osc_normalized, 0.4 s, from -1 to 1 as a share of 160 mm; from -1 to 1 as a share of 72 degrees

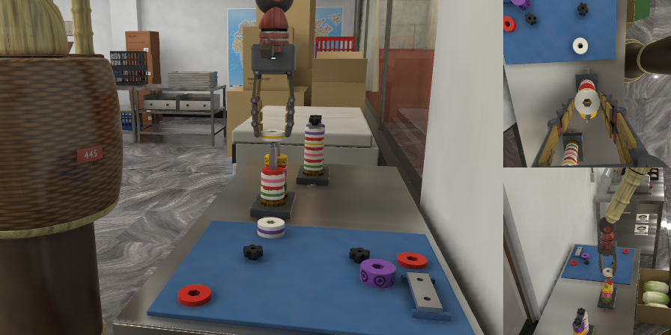R 449 305 199, 0 0 -100, -93 -36 0, 52. Base. Camera 935 -570 361, -51 82 -25, 85 53 0

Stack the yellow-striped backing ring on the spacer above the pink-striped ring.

[0.000, 0.004, -0.225, 0.000, 0.000, 0.000, 0.35, 0.000, 0.000, 0.000]
